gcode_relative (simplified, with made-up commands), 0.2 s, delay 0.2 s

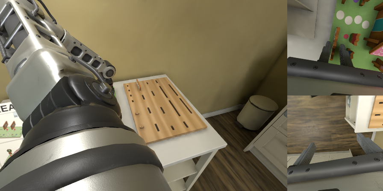R 401 46 347, 0 0 -100, 0 100 0, 110. L 94 582 72, -26 5 -97, 17 99 0, 24. Base. Head 64 39. Camera 78 77 520, 34 70 -63, 90 -44 0

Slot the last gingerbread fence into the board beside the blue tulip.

T2 G91 G1 X0.2 Y-0.1 Z47.5
